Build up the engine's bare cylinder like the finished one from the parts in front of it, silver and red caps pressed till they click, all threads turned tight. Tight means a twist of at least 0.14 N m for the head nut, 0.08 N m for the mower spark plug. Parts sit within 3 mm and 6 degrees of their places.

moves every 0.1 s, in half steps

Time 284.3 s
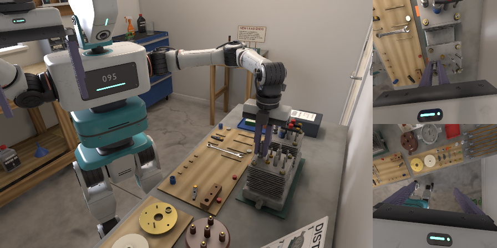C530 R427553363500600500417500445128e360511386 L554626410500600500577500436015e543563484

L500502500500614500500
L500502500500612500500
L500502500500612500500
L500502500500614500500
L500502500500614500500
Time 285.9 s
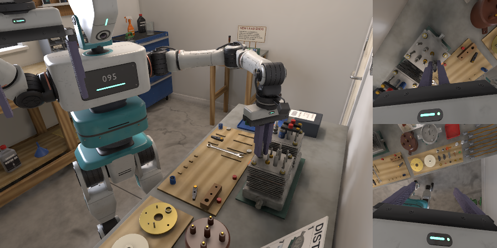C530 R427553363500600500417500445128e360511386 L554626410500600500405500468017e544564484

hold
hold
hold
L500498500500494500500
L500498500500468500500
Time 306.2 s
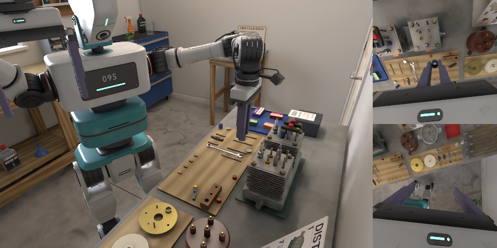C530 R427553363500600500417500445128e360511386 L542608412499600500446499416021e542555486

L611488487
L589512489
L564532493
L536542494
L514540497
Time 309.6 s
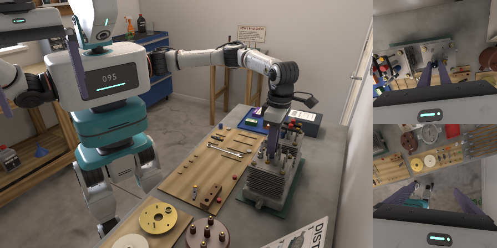C530 R427553363500600500417500445128e360511386 L563626410500600500446500416021e543563482

hold
hold
hold
hold
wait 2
L500476500e497484501
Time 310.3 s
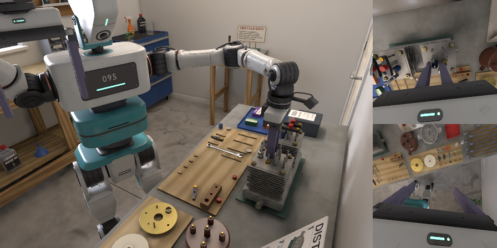C530 R427553363500600500417500445128e360511386 L563626410500600500446500416025e543563482

L499450502500500500506e496472501
L496422511
L493408525
L488416547
L481438570
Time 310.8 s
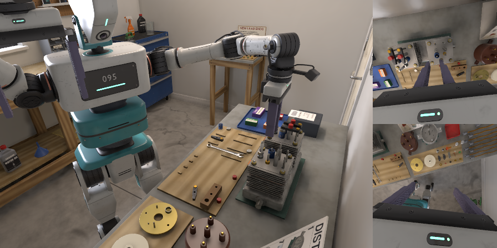C530 R427554363500600500417500445128e360511386 L562608414501600500446500416031e543555487

L474464595
L470488613
L467510620
L466526619
L467538616
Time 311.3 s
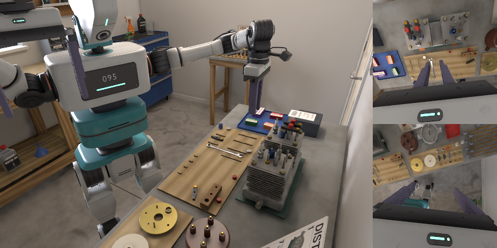C530 R427553363500600500417500445128e360511386 L554603442501600499446500416031e543560516

L467546616
L468552614
L468558612
L470562608
L470564606e426554594
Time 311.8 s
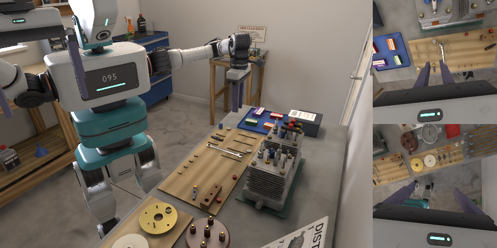C530 R427553363500600500417500445128e360511386 L545618476501600499446500416031e531573547

L471568604501498503500e416550587
L470570600e400524589
L472572601e389500583
L474574597e389502566
L478574586e400506549
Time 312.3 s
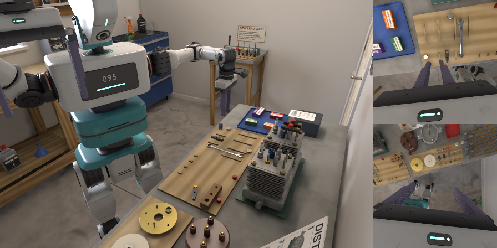C530 R427553363500600500417500445128e360511386 L537638503500600499446499416031e503580570

L481570570e416506533
L487556542e449504518
L493540519e479504505
L500522506
hold
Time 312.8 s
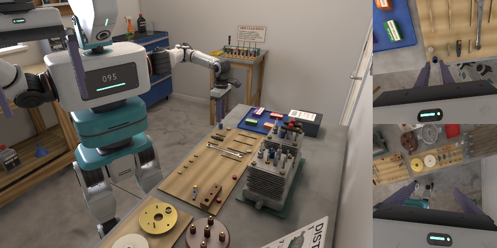C530 R427553363500600500417500445128e360511386 L535652514500600500446499416031e490582575

hold
hold
hold
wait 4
L501518496
L502536494
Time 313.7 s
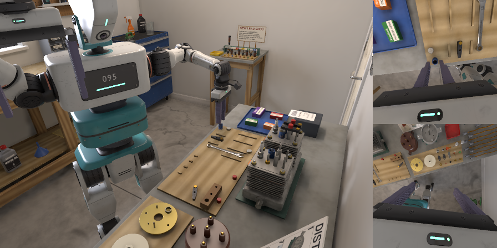C530 R427553363500600500417500445128e360511386 L535654513500600500447500416031e491581574

L501538496
L501532498
L500518500
hold
hold
L500500500500500500487
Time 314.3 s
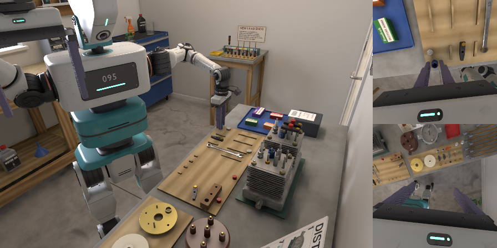C530 R427553363500600500417500445128e360511386 L535660513500600500447500416031e492581574

Le501506498
hold
hold
hold
hold
L500476494
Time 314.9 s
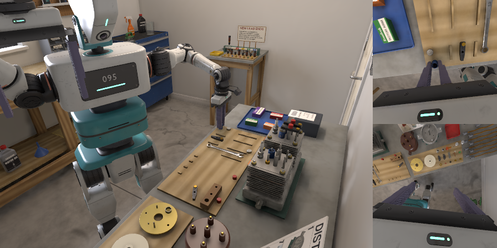C530 R427553363500600500417500445128e360512386 L535659513500600500447500415021e492582574

L502450484e513500494
L510428455e547500481
L518418426e586494463
L521416406e609488444
L523420396e618482426
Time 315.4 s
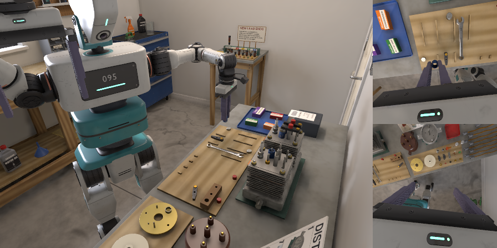C530 R427553363500600500417500445128e360511386 L539639495500600500446500416021e508580567

L523424389e613474415
L524428385e607464403
L525432384
L523438383500502500500
L526440380
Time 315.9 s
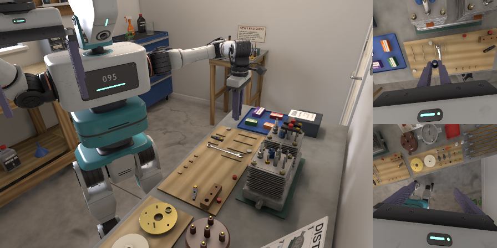C530 R427553363500600500417500445128e360511386 L545620464500600501446500416021e535571539

L527442378
L527448378e536454381
L526452375
L528456374
L529466372
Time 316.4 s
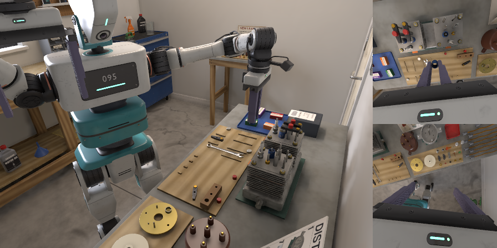C530 R427553363500600500417500445128e360511386 L552606429499600501446500416021e545559504

L530482370
L528498376
L523522400
L519544430
L513552464
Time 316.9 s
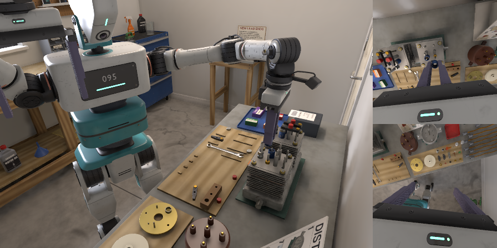C530 R427554363500600500417500445128e360511386 L557610403499600501446500416021e540557474

L509550486e501514496
L505530498
L502510501
hold
hold
hold
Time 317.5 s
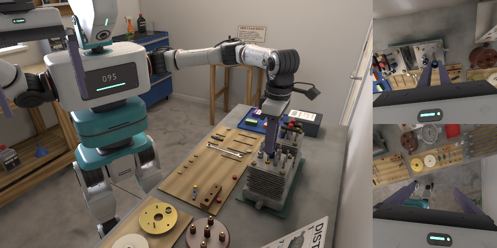C530 R427553363500600500417500445128e360511386 L558616402500600500446500416021e540559474

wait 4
L502502501
L501506503
L501512503
L500516500
L500520500
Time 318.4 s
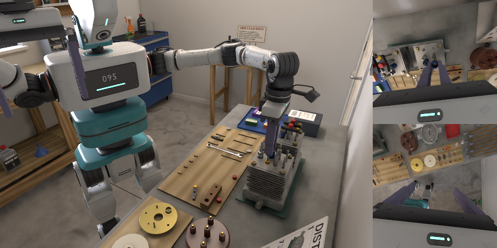C530 R427553363500600500417500445128e360511386 L558618402500600500446500416021e540560474

L500520500
L500520500
L500518500
L500516500
L500512500
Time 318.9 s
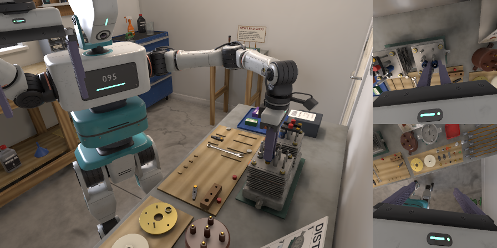C530 R427553363500600500417500445128e360511386 L558623402500600500446500416021e541562475

L500510500
L500508500
L500510500
L500510500
hold
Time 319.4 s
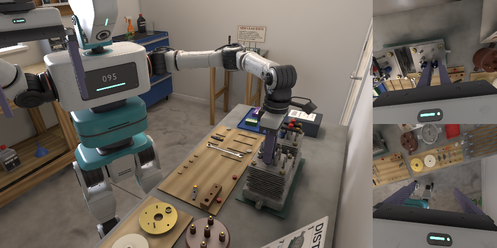C530 R427553363500600500417500445128e360511386 L558626402500600500446500416021e541564475

hold
hold
hold
L500502500500500500504
hold
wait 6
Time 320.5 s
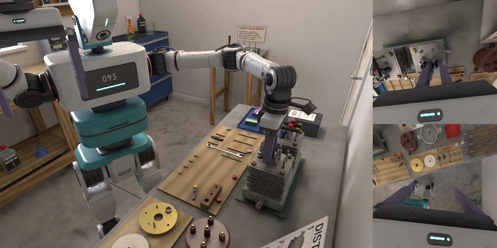C530 R427553363500600500417500445128e360511386 L558626402500600500446500416025e541564475

L500476500
L501448503500500500506
L498418512
L495402526
L493408550
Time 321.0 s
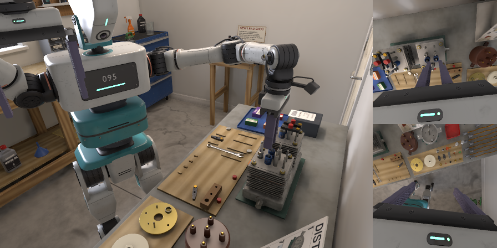C530 R427553363500600500417500445128e360511386 L558610405500600500446500416025e540557477

L491430578
L489458602
L485480618
L482504627e507516622
L482520627
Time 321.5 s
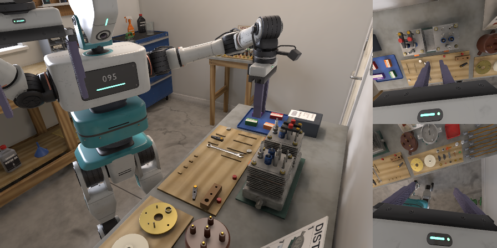C530 R427554363500600500417500445128e360512386 L555600433501600499446500416031e544557504

L483534625
L483544624
L484552622
L485558618
L485562614
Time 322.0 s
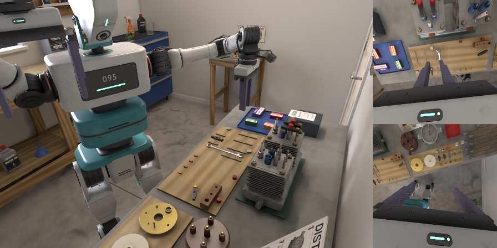C530 R427553363500600500417500445128e360512386 L550612466501600499446500416031e537569536

L484566611
L484572609e424544592
L486576605
L488580600
L488586593
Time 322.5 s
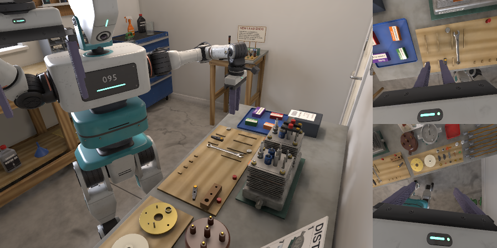C530 R427553363500600500417500445128e360512386 L547632495500600500446500416031e515580562

L488590581
L492590565
L495574538
L498552516
L501528504
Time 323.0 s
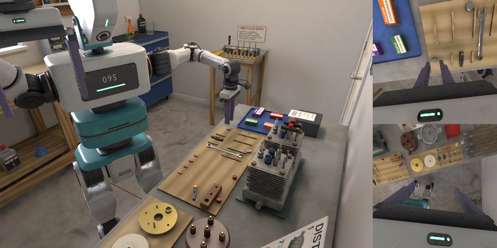C530 R427553363500600500417500445128e360512386 L545653510500600500446500416031e501580571

hold
hold
hold
hold
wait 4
L501512498
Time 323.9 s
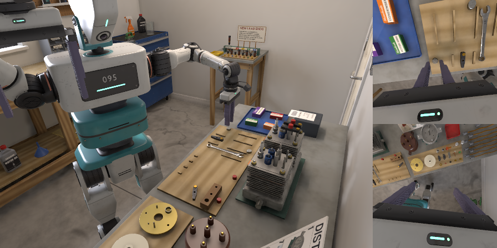C530 R427553363500600500417500445128e360512386 L545654510500600500446500416031e501580571

L501526496
L501534498e506506496
L500532500e504510495
L500524500
L500518500
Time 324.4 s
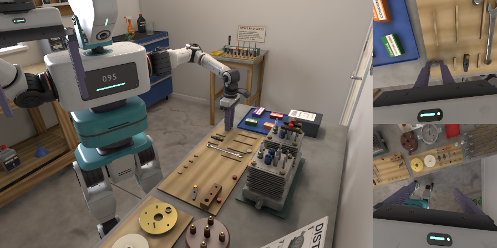C530 R427553363500600500417500445128e360511386 L545662510500600500446500416031e502581570

hold
L500502500
hold
L500500500500500500469
hold
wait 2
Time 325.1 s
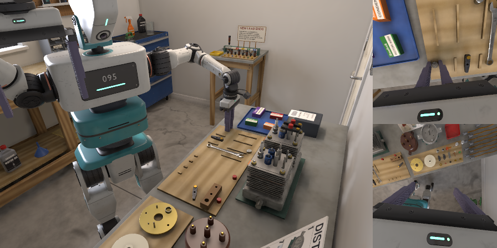C530 R427553363500600500417500445128e360511386 L545663510500600500446500416021e502581570

hold
hold
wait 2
L500478494
L502452484
L507434456
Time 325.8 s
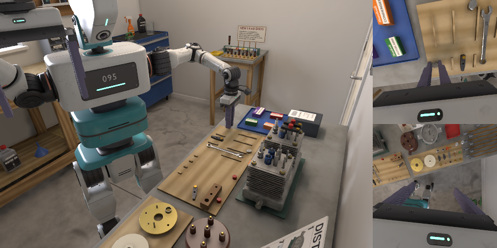C530 R427553363500600500417500445128e360511386 L545656507500600500446500416020e503580570

L514426426e567496460
L520426403e589494441
L522430391e597484426
L522436387
L520440384
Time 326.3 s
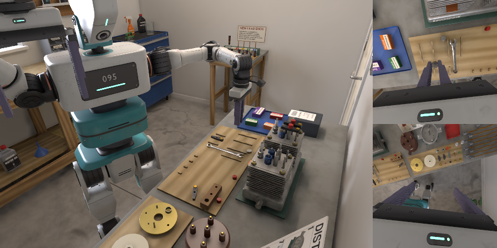C530 R427553363500600500417500445128e360511386 L551637479500600501446500416020e526576552

L521444382
L524448381
L522452378
L523454377e541458385
L525456377
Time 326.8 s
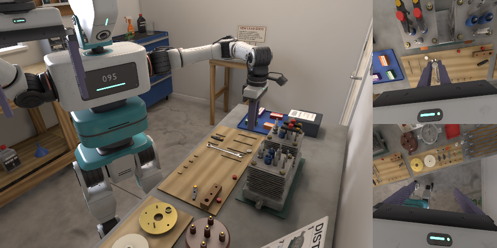C530 R427553363500600500417500445128e360511386 L557623446499600501446500416020e542566522

L525456377
L523464377
L523470377
L521484393
L518498415
